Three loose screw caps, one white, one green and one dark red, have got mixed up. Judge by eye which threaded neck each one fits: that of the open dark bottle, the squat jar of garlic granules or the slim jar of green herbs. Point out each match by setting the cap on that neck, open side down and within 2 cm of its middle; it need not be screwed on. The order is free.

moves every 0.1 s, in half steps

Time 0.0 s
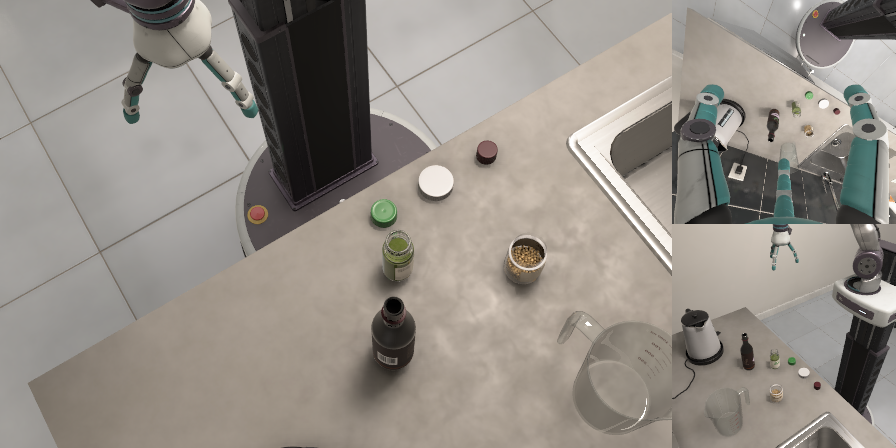C567 R451693375500600500586500551119t500431623i559534623m441534623e473614423

Rt500501500i499500500m501500500
R508512499500498500500t500512500i490494500m510494500
R523530501500496500500
R540554502499496502500t500511499i491495499m509495499
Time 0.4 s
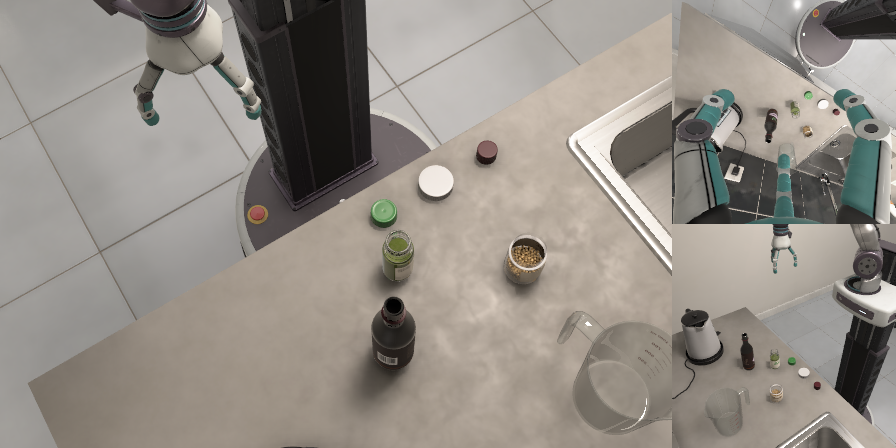C567 R453696375500600500585500552105t500441624i551530624m449530624e474615422

R556574503496498502500t500507499i491495499m509495499
R564586502493506502500t500506500i490494500m510494500
R565588500490514502500t500505500i490494500m510494500
R567588502489520501500t500505500i495497500m505497500
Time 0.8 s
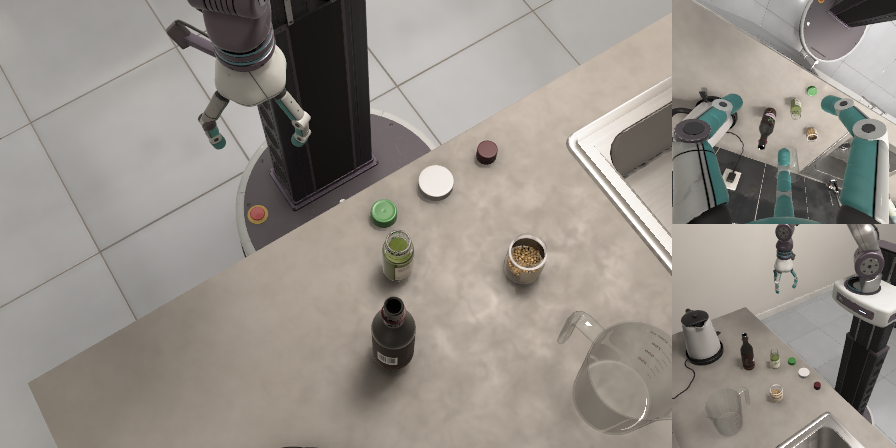C567 R466714375499600496587503549084t500449623i541524623m459524623e478617417

R566588503487524500500t500506500i496498500m504498500
R566588503484530497500t500505500i499500500m501500500
R567588505484534494500t500506500i486492498m514492498
R567586507484534491500t500502500i499499500m501499500
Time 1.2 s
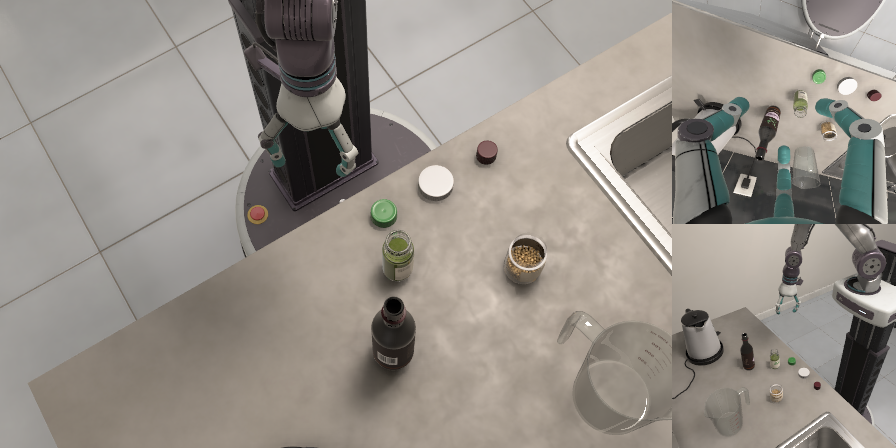C567 R479733376499599486596506529072t500455623i536521623m464521623e483624406

R566584509485534490500i498499500m502499500
R566584512485532487500t500501500i505503501m495503501
R569586514485532484500
R570586520486528483500
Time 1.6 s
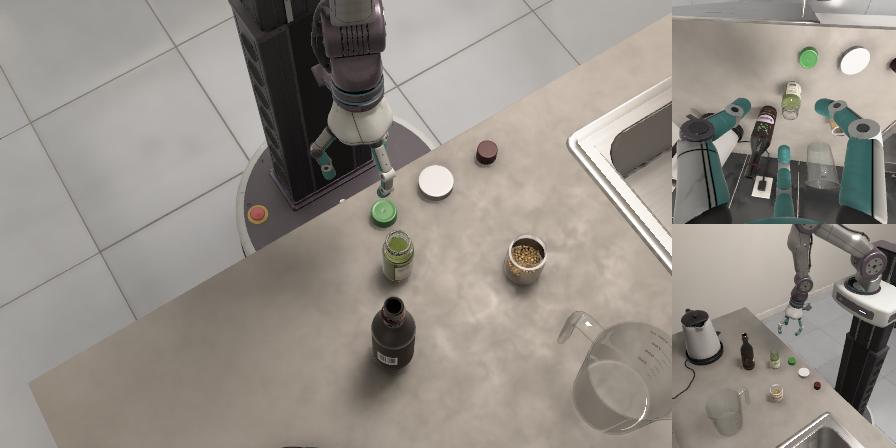C567 R493752378502597475600499504070t500457623i535520623m464520623e493639392

R569586524489524482500
R570586528489518482500
R569584533491512482500
R567580539495502485500
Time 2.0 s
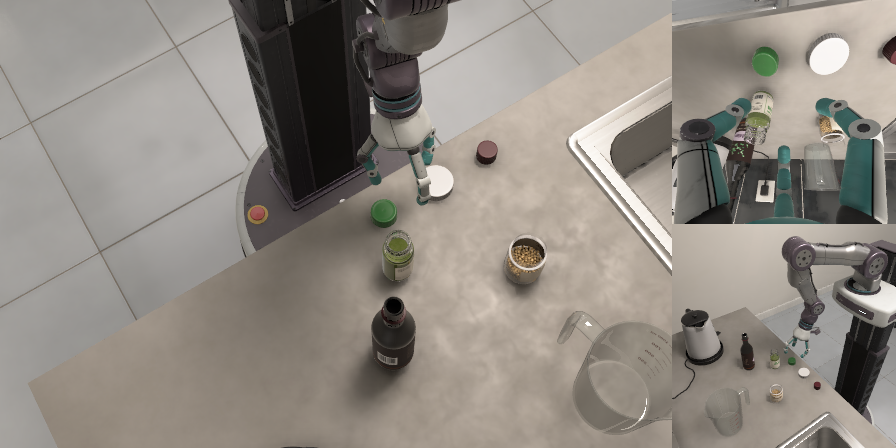C567 R509773385510594467599486491071t500457623i536521623m464521623e508662385

R563574540496494489500
R551560536498490493500
R538544527500488497500
R521524518
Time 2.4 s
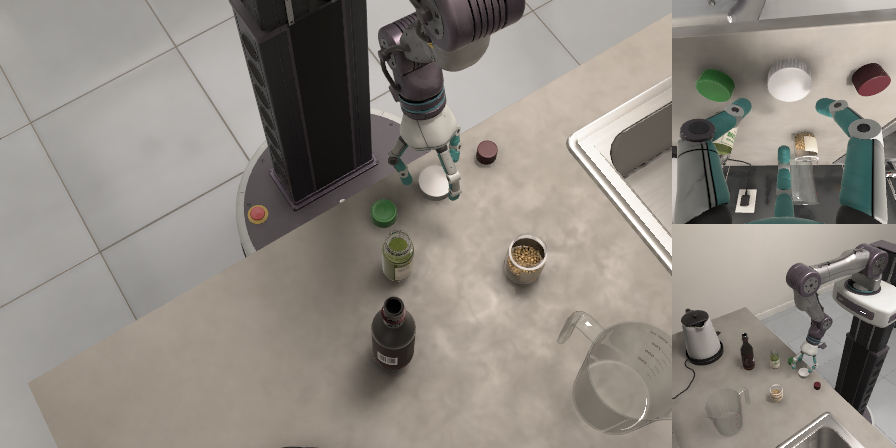C567 R518784391516593466598482497071t500457623i536521623m464521623e520679387

R509508508501496498500
hold
hold
R497500500498500499500
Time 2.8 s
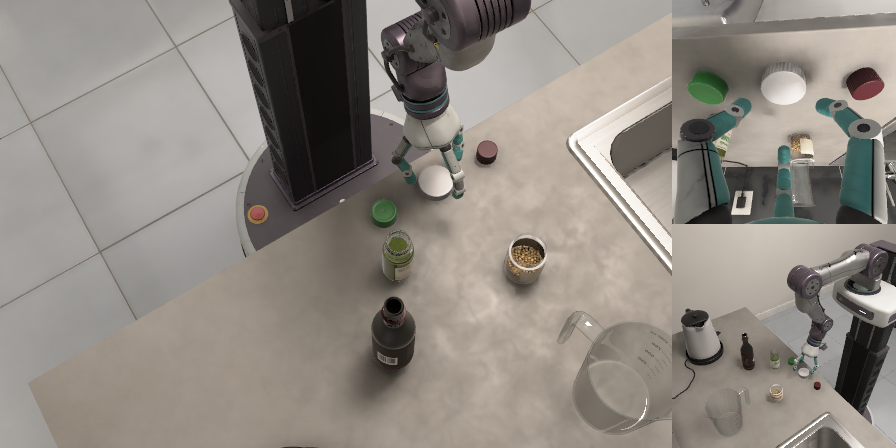C567 R520785392517593467598482499071t500457623i536521623m464521623e522680388

hold
R497502500
R501514496
R504526493
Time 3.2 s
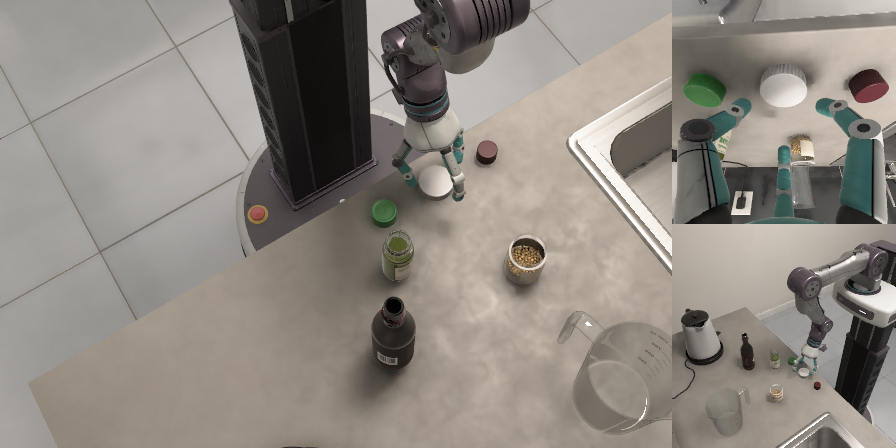C567 R520787391517593466598481499071t500457623i536521623m464521623e522681388

R502530494
R500530497
R498524499
R497514500
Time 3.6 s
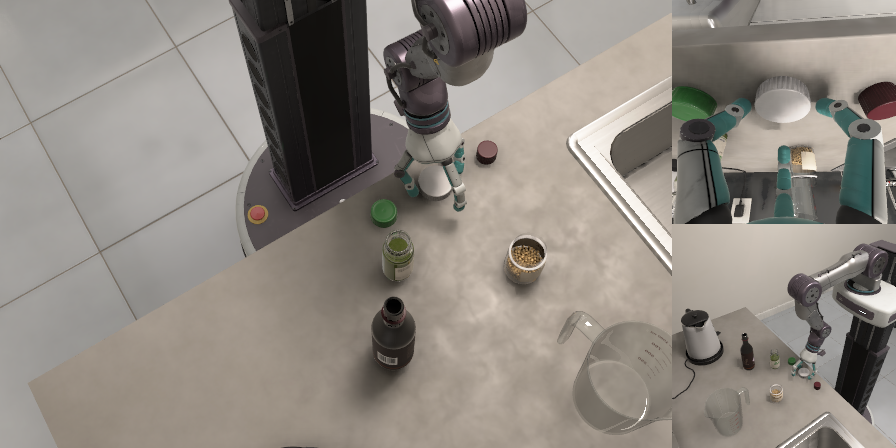C567 R521793390517593467598481499071t500457623i536521623m464521623e522687389

R497506500
hold
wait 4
R496498499
hold
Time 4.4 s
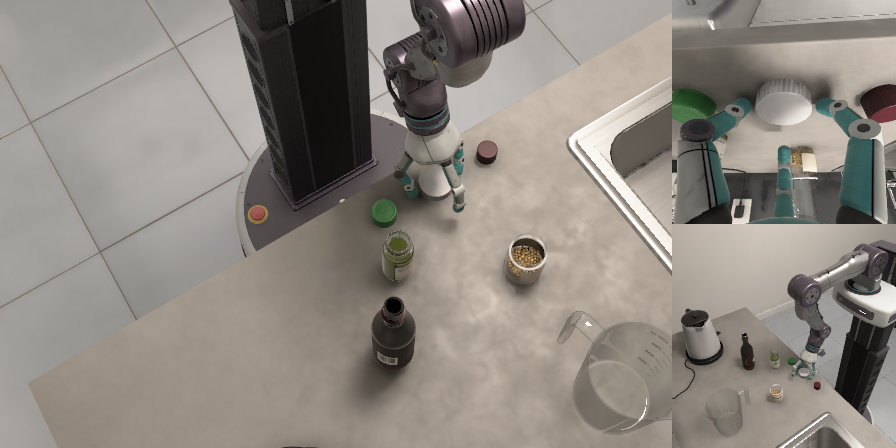C567 R520793390517593466598481499071t500457623i536521623m464521623e522688389

hold
Rt500501500i499499500m501499500
Rt500512500i490494500m510494500
hold
Rt500503500i498499500m502499500
Rt500503499i494497498m505497498
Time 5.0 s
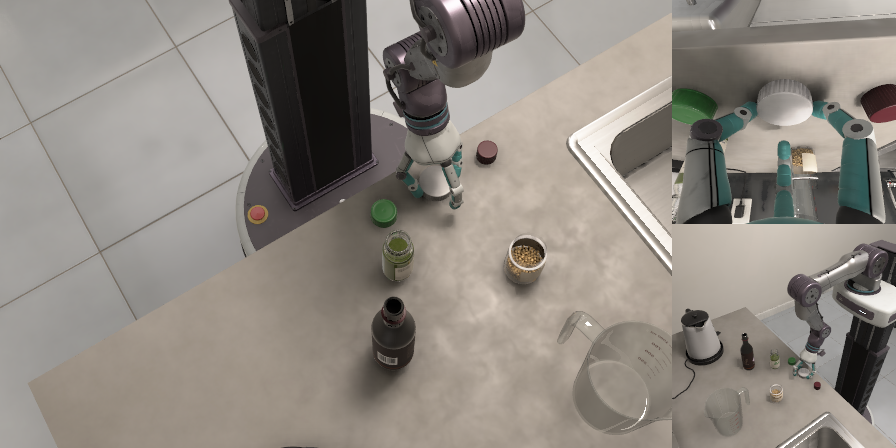C567 R520793390517593466598481499056t500465623i531518624m471517624e522688388

R498490499
R504476495t500506499i492496498m506497498
R516460482500498500500t500506499
R530444465500494500500m502499500
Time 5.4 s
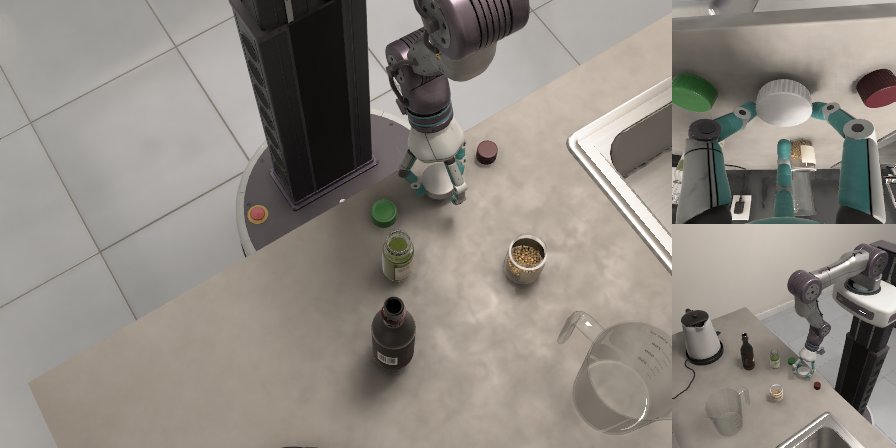C567 R522788388518593467598481500052t500465623i530517623m475514622e523682388

R546434450500494500500
R553434440500494500500
R560440433500494500500
R564448428500494500500
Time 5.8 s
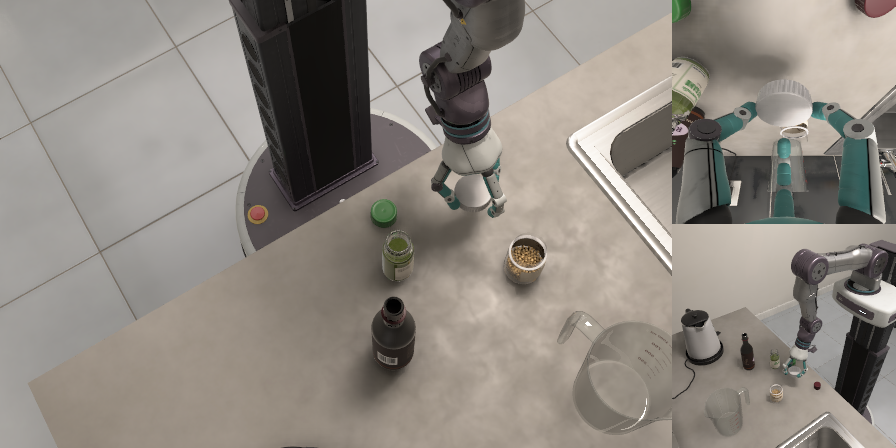C567 R533775376519593468598481504051t500465623i530517623m476514622e525664392

R565462427500494500500
R562480427
R551494441498496499500
R535504459
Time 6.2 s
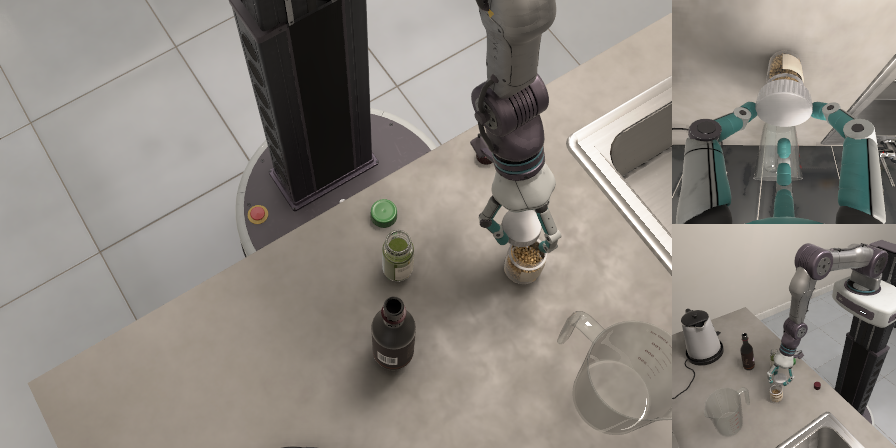C567 R547770361520593469598482508051t500465623i530517623m476514622e526662393

R517506477
R504502493
hold
hold
